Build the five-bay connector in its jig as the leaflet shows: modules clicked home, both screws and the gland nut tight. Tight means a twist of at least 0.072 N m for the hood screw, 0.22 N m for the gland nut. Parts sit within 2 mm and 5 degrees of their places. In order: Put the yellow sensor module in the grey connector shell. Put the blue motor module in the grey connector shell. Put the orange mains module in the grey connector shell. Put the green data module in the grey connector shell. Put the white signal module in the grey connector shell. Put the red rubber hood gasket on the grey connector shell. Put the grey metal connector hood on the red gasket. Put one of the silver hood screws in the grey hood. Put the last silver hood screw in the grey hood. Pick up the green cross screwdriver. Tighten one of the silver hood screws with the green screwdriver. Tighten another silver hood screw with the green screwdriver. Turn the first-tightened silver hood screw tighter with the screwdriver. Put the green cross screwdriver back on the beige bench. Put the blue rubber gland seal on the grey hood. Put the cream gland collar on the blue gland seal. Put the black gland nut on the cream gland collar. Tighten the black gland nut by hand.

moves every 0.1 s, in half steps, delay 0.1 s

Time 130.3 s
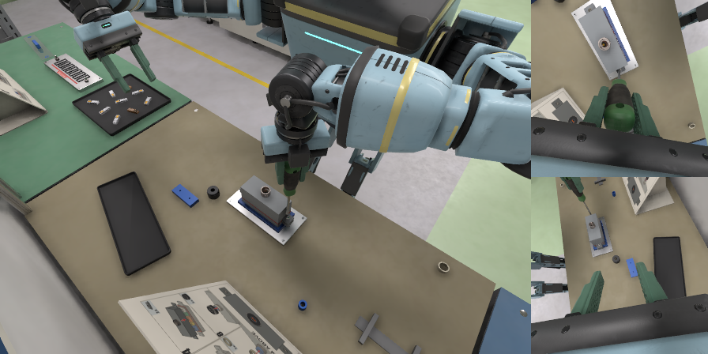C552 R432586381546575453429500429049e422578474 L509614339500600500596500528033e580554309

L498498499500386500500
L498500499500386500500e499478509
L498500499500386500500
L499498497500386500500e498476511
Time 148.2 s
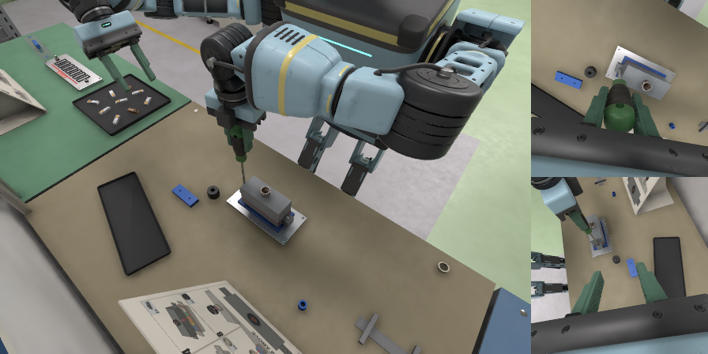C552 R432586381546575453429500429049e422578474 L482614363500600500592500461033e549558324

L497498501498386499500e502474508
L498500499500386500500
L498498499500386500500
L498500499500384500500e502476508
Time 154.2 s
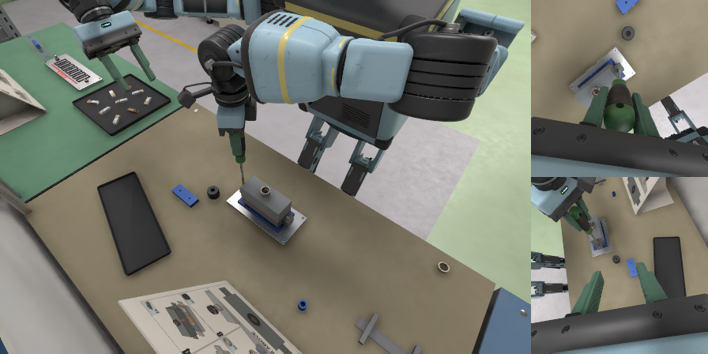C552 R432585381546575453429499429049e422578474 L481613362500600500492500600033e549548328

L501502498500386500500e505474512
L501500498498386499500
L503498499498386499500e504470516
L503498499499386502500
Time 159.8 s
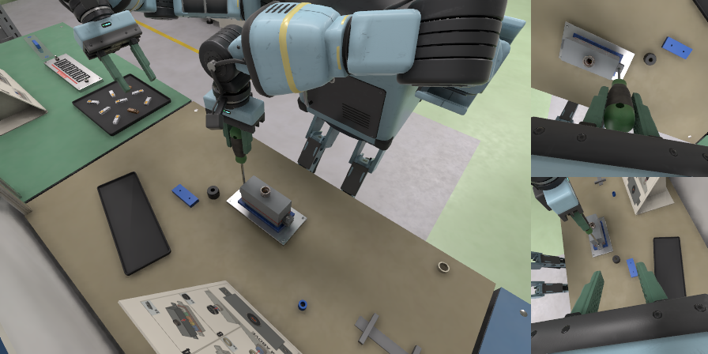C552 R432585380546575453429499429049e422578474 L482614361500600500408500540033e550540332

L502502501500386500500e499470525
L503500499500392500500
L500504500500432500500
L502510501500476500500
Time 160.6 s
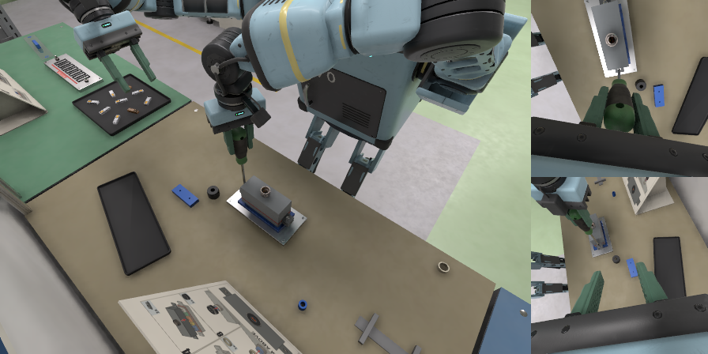C552 R432586381546575453429500429049e422578474 L482615362500600500407500462033e550533337

L498502499502616501500
L497502498502618501500e497532477
L496502500502620501500
L497502501502618501500e498532480
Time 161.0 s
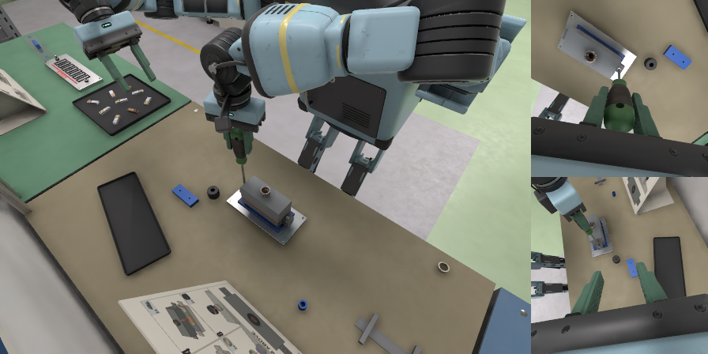C552 R432586381546575453429500429049e422578474 L482615362500600500411500545033e550539332

L497502501501618503500
L497502501501618503500e498530483
L497502501502618501500
L497502501502618501500e498526487
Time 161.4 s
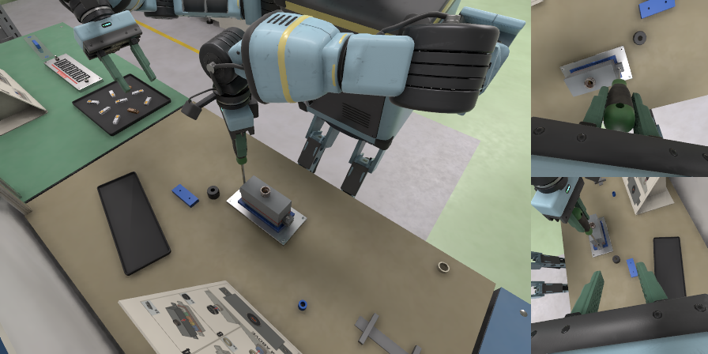C552 R432586381546575453429499429049e422578474 L482615362501600500478500598033e550546329

L499502502501618503500
L499502502501618503500e503522488
L499502502502618501500
L499502502503618502500e498522492
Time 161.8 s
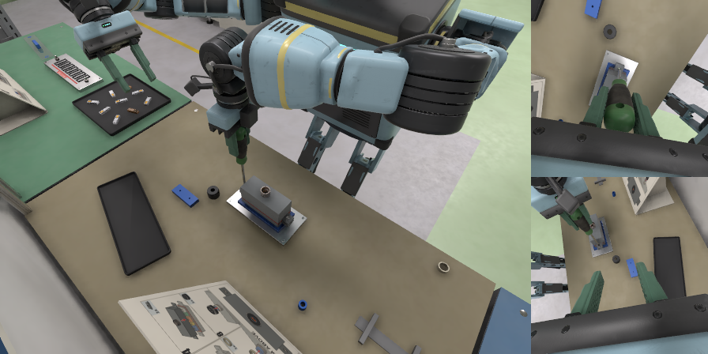C552 R432586381546575453429500429049e422578474 L482615362501600500562500579033e549551327

L499502502503618502500
L502502501503616502500e501520491
L502502501503616502500
L502502501502618501500e503520490
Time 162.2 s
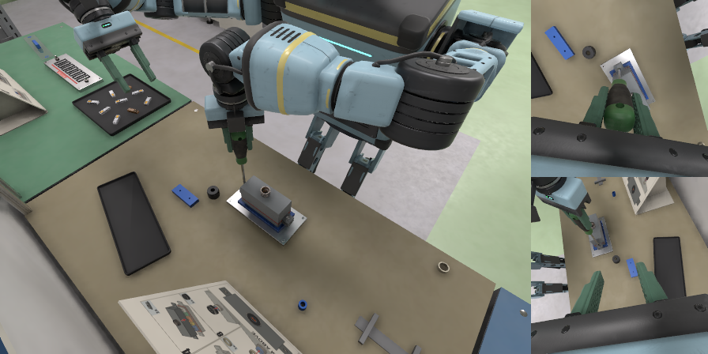C552 R432586381546575453429500429049e422578474 L482615362501600500600499503033e549556325

L500502500502618501500
L501502498502616501500e501516494
L501502498503616499500
L501500498503608499500
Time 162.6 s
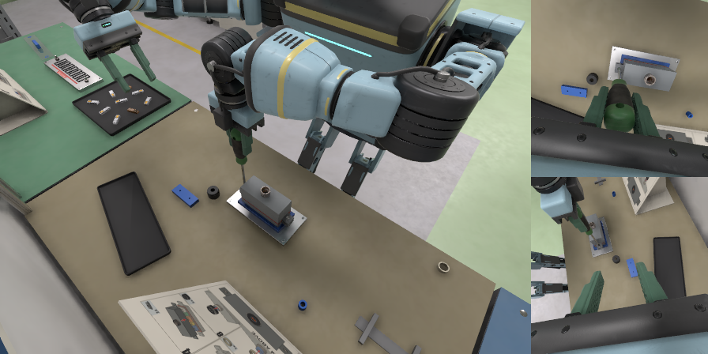C552 R432586381546575453429499429049e422578474 L482615362500600499566499424033e549559324

L500496500
L500490500500498500500e502490501
L499490502500442500500e502480504
L499496502500404500500e502482504
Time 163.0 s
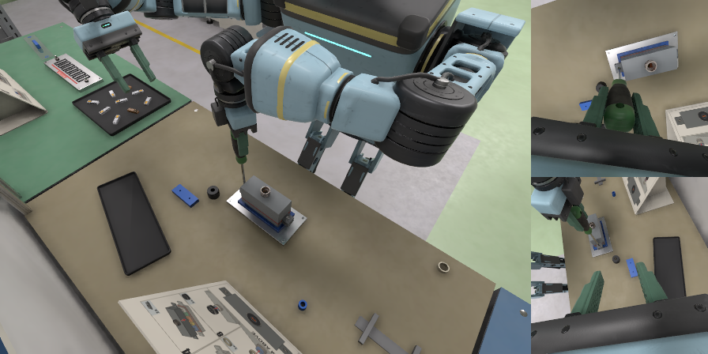C552 R432586380546575453429500429049e422578474 L482614362500600500544500410033e549561323

L499498502500388500500
L499502502500386500500
L499500502498386499500e502484504
L497498501498386499500
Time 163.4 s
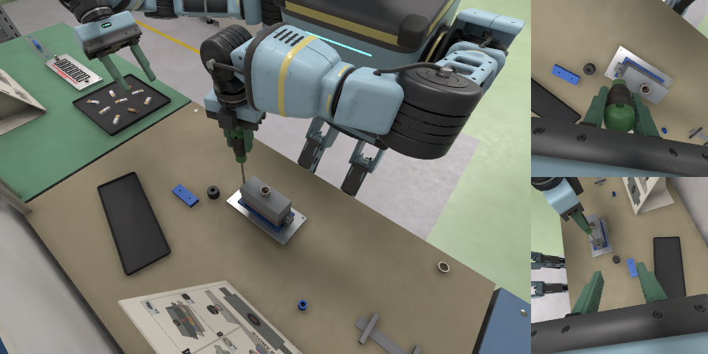C552 R432586380546575453429500429049e422578474 L482614363500600501596500472033e549558324

L497498501498386499500e502474508
L498500499500386500500
L498500499499386502500
L498500499500386500500e502476508
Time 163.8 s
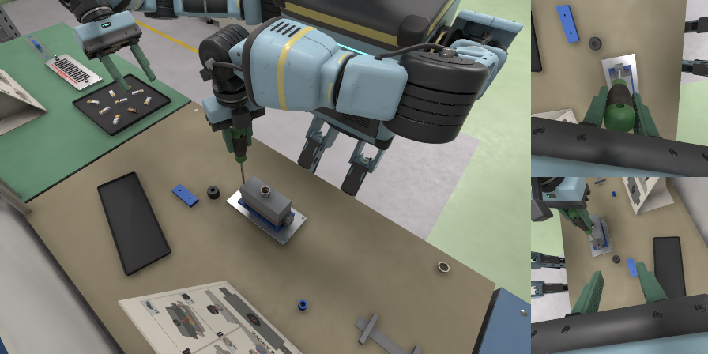C552 R432586381546575453429500429049e422578474 L482614363500600500584500554033e549553326

L498500499500386500500
L498498499500386500500
L501500498498386499500e502474513
L501500498498386499500
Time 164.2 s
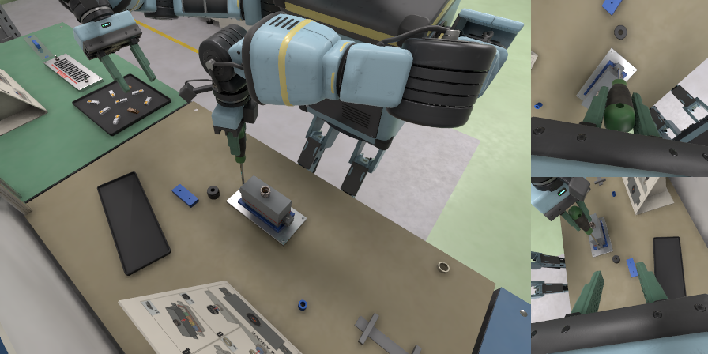C552 R432586381546575453429500429049e422578474 L481614362500600500513500599033e550549327

L501500498500386500500e502474513
L501498498500386500500
L501498498500386500500e502470517
L501502498500386500500
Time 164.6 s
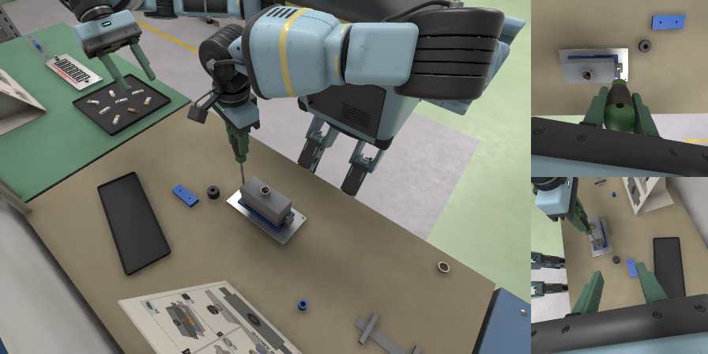C552 R432586381546575453429499429049e422578474 L482614362500600500434500575033e550543330

L501498498497386501500
L503500499498386499500e503468523
L503500502500386500500
L502500501500392500500e500468528
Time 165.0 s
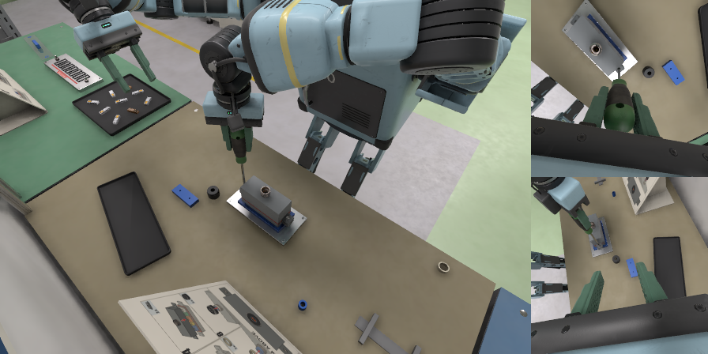C552 R432586380546575453429500429049e422578474 L482614361500600500400500498033e550537334

L502506501500432500500
L500508500
hold
L500502500500500500500
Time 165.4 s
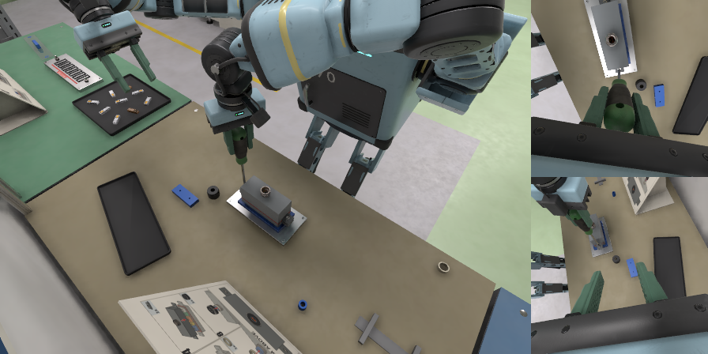C552 R432586381546575453429500429049e422578474 L482615362500600500409500458033e550532338

hold
hold
L498504499500550500500
L498504499500598500500
L497504498502616501500e499532474
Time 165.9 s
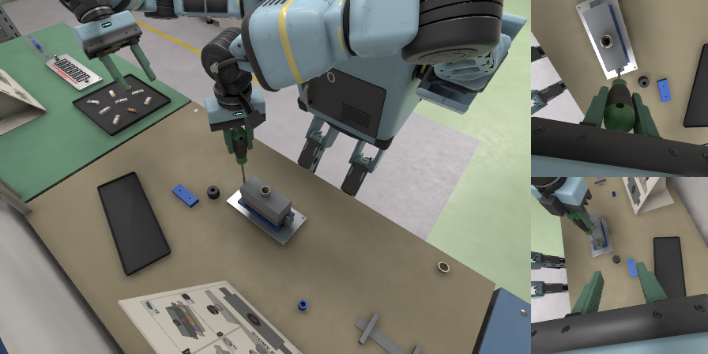C552 R432586381546575453429499429049e422578474 L482615362500600499402500482033e550534337

L497504498502618501500
L496502500502618501500
L496502500502618501500e498532480
L497502501501620503500
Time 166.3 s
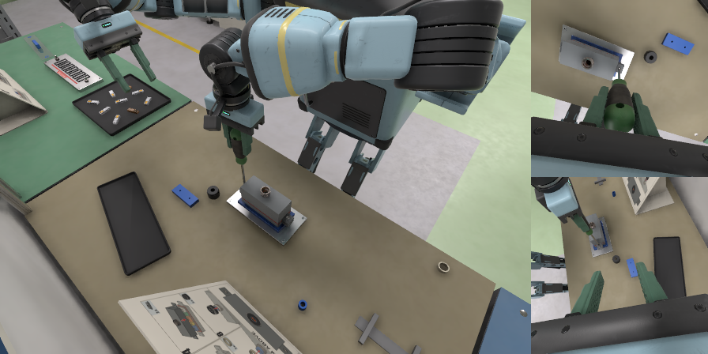C552 R432586381546575453429500429049e422578474 L482615362501600500423501564033e550541331

L497502501501618503500e500526484
L497502501501618503500
L497502501502618501500e499526486
L497502501502618501500
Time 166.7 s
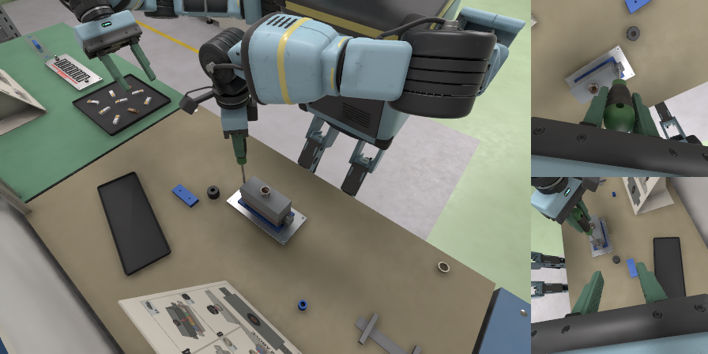C552 R432586381546575453429499429049e422578474 L482615362501600500500500600033e549547328

L499502502502618504500e501526487
L499502502502618504500
L499502502502618504500e501518491
L499502502502618501500
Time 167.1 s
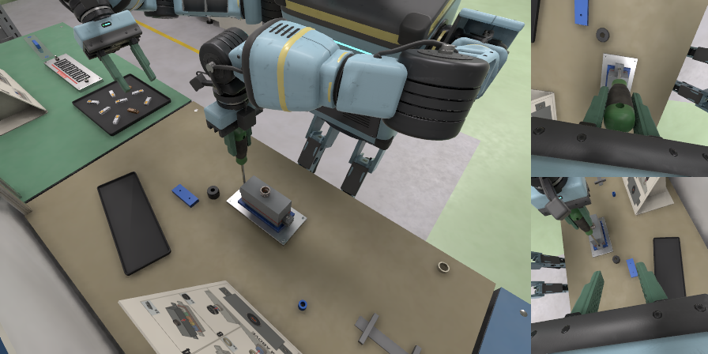C552 R432586380546575453429499429049e422578474 L482615362501600500578500563033e549553326

L499502502502618501500
L502502501503618502500e500518493
L502502501503616502500
L502502501502616501500
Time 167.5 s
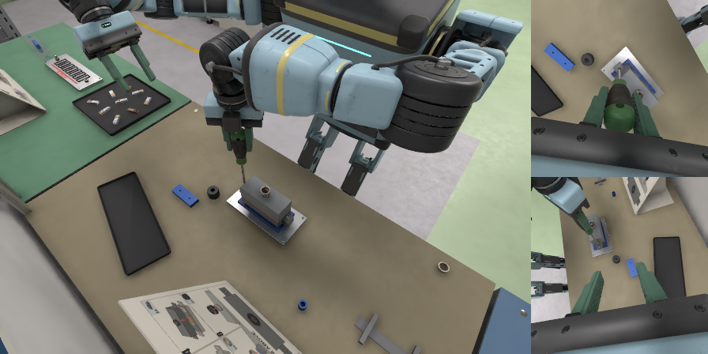C552 R432586381546575453429500429049e422578474 L482615362501600500598499480033e549556325

L500502500502616501500e499520495
L501502498503618499500
L501500498503608499500e501518494
L501496498502558501500
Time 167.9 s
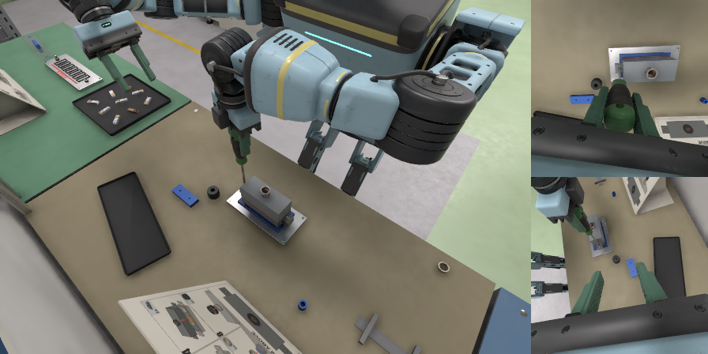C552 R432586381546575453429500429049e422578474 L482615362500600499548499412033e548560324

L500492500502500501500
L499492502500446500500e500486504
L499496502498410499500e499482506
L499498502500398500500
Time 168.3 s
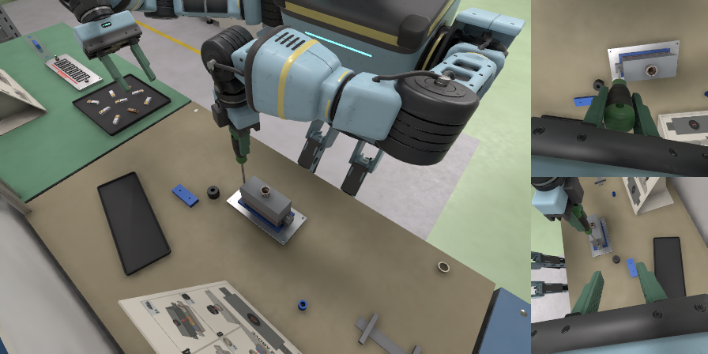C552 R432586381546575453429499429049e422578474 L482614362500600500558500419033e549560323

L499500502500396500500e503486502
L498498499500394500500
L497500501500394500500e500478507
L497502501498396499500
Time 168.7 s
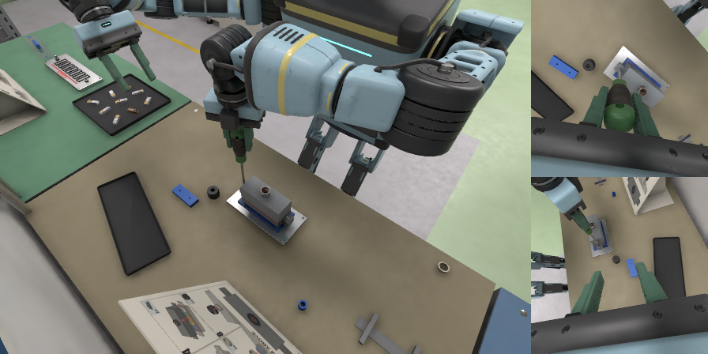C552 R432586381546575453429499429049e422578474 L482614363500600501599500484033e549557324

L497498501498396499500
L500498500500394500500e500480507
L498500499500394500500
L498500499500396500500
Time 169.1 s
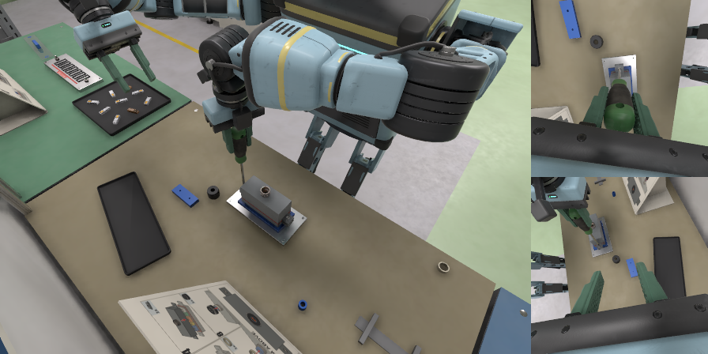C552 R432586381546575453429500429049e422578474 L482614363500600500580500559033e549553326

L498500499500396500500e500478507
L500500500500394500500
L500498500498394499500
L501500498498394499500e502474513
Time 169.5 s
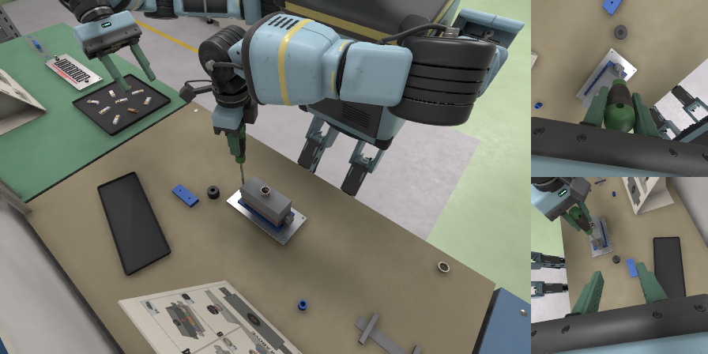C552 R432586381546575453429500429049e422578474 L481614362500600500514500599033e549549327

L499500497500402500500
L500504500500440500500
L500510500500478500500
L500508500
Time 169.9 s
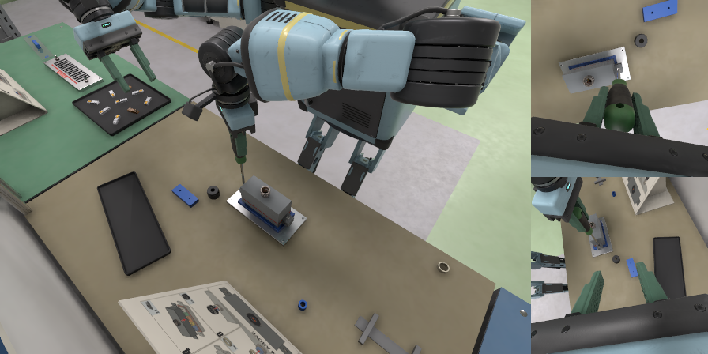C552 R432586381546575453429500429049e422578474 L481614362500600500459500591033e550545329

hold
hold
L501504498
L501498498
L500492500
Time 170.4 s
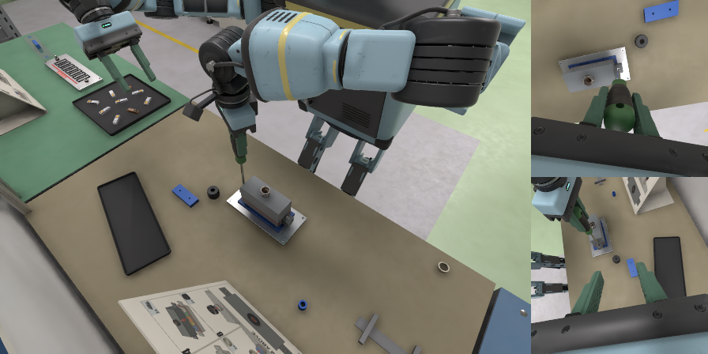C552 R432586381546575453429500429049e422578474 L481614362500600500458500591033e550545329

L500488500
hold
L500496500
hold
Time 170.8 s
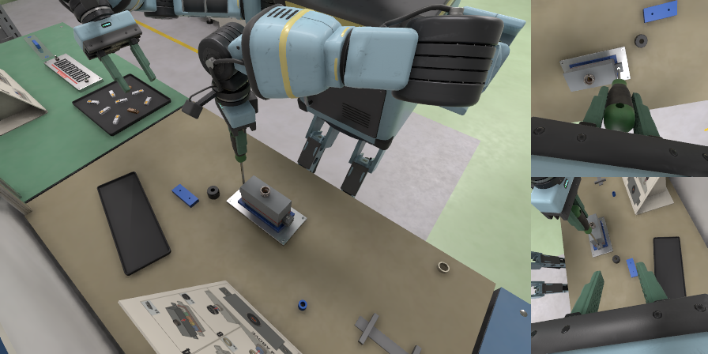C552 R432586381546575453429500429049e422578474 L481613362500600500458500591033e550544329

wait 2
L502502501
L504506500
L503508499
L498510499
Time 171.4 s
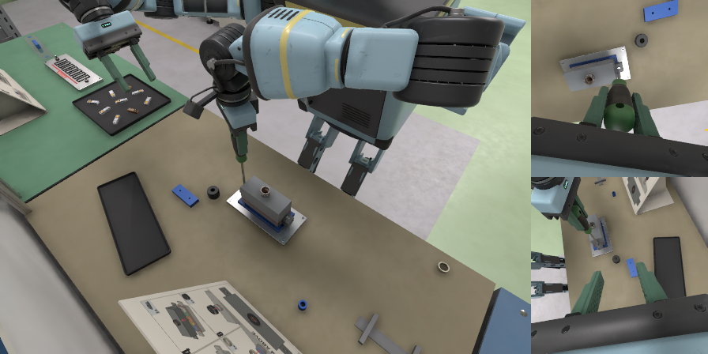C552 R432586381546575453429500429049e422578474 L482614362500600500458500591033e550544329

L497510498
L498510499
L500500500500500500500
hold
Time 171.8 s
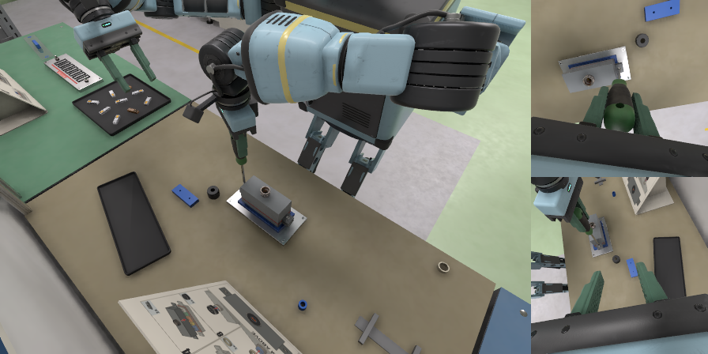C552 R432586381546575453429499429049e422578474 L482615362501600500458500591033e550545329

hold
hold
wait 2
L500500500499506502500
L500502500499532502500
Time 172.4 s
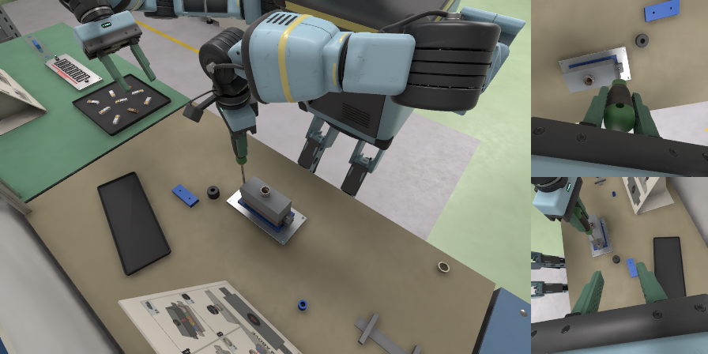C552 R432586381546575453429500429049e422578474 L482615362500600500459500591033e550545329

L499504502500562500500
L499504502500574500500e497516494
L500504500501578503500
L500502500501578503500
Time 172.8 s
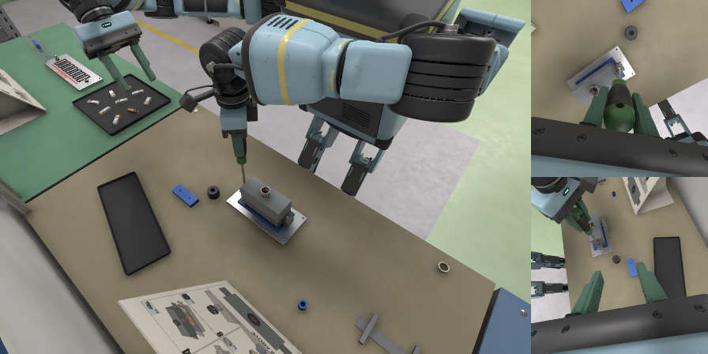C552 R432586381546575453429499429049e422578474 L482615362500600500502500600033e549548328

L499502502500578500500e499514495
L499502502500578500500
L499502502502578501500
L502502501502578501500e502514492
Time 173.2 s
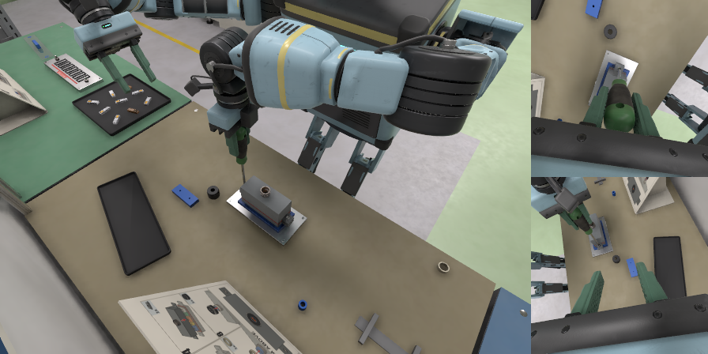C552 R432586381546575453429500430049e422578474 L482615363500600500558500582033e549551326

L502502501502576501500
L502502501502576501500
L500502500502578501500e499516495
L500500500502578501500
